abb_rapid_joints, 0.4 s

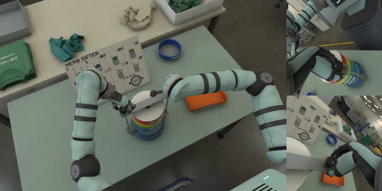R joints 95 45 -68 100 109 -132 149, 539 -104 314, 0 0 -100, 85 -52 0, 37, tips 13 14 105, 18 65 106, 4 64 105. L joints 83 33 -37 57 159 -141 -25, 538 112 313, 0 0 -100, 60 80 0, 38, tips 12 -14 105, 18 -65 105, 3 -64 105. Torso joints 255. Base. Camera 195 158 1062, 43 -17 -89, -43 -90 -3
T_ROB_R: MoveAbsJ [94.9,44.6,-67.8,100.3,108.6,-131.5,149.4], vmax, fine, tool0;
T_ROB_R: g_MoveTo 37.4;
T_ROB_R: Set_thumb [12.7,14.3,104.5];
T_ROB_R: Set_index [17.9,64.6,105.5];
T_ROB_R: Set_middle [3.8,64.1,105.3];
T_ROB_L: MoveAbsJ [82.8,33.5,-37.4,57.3,158.8,-141.3,-25.2], vmax, fine, tool0;
T_ROB_L: g_MoveTo 37.6;
T_ROB_L: Set_thumb [12.4,-14.3,104.8];
T_ROB_L: Set_index [17.8,-64.6,105.4];
T_ROB_L: Set_middle [3.0,-64.4,104.9];
Set_torso [255.1];
Set_base [0.0,0.0,0.0];

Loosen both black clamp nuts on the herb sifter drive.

T_ROB_R: MoveAbsJ [90.7,45.5,-62.8,102.8,103.8,-129.1,139.8], vmax, fine, tool0;
T_ROB_R: g_MoveTo 13.8;
T_ROB_R: Set_thumb [13.8,33.2,100.8];
T_ROB_R: Set_index [17.0,52.4,102.8];
T_ROB_R: Set_middle [3.8,57.3,103.5];
T_ROB_L: MoveAbsJ [80.2,35.1,-34.9,62.5,152.4,-134.4,-21.5], vmax, fine, tool0;
T_ROB_L: g_MoveTo 13.2;
T_ROB_L: Set_thumb [14.2,-33.3,101.1];
T_ROB_L: Set_index [16.9,-51.3,103.0];
T_ROB_L: Set_middle [3.9,-56.9,103.9];
